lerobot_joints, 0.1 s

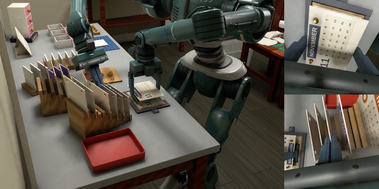R joints 106 39 -117 94 -53 45 -46, 508 -86 929, 7 56 -82, 99 -14 0, 2. L joints 100 2 -112 107 -87 66 -11, 316 -53 848, 0 0 -100, -92 40 0, 99. Torso joints 355. Base. Camera 1125 682 1464, -63 -59 -51, -68 73 0
{"right_j1.pos": 105.6, "right_j2.pos": 39.2, "right_j3.pos": -117.5, "right_j4.pos": 94.2, "right_j5.pos": -53.2, "right_j6.pos": 44.7, "right_j7.pos": -45.8, "right_grip.pos": 1, "left_j1.pos": 99.7, "left_j2.pos": 2.0, "left_j3.pos": -112.2, "left_j4.pos": 107.3, "left_j5.pos": -86.9, "left_j6.pos": 66.2, "left_j7.pos": -10.8, "left_grip.pos": 90, "t1.pos": 355.5, "forward.pos": 0.0, "left.pos": 0.0, "turn_left.pos": 0.0}

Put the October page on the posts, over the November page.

{"right_j1.pos": 105.7, "right_j2.pos": 39.2, "right_j3.pos": -117.5, "right_j4.pos": 94.2, "right_j5.pos": -53.2, "right_j6.pos": 44.7, "right_j7.pos": -45.8, "right_grip.pos": 0, "left_j1.pos": 99.4, "left_j2.pos": 1.9, "left_j3.pos": -112.4, "left_j4.pos": 107.2, "left_j5.pos": -87.2, "left_j6.pos": 66.0, "left_j7.pos": -10.7, "left_grip.pos": 85, "t1.pos": 355.5, "forward.pos": -0.2, "left.pos": 0.0, "turn_left.pos": 0.0}
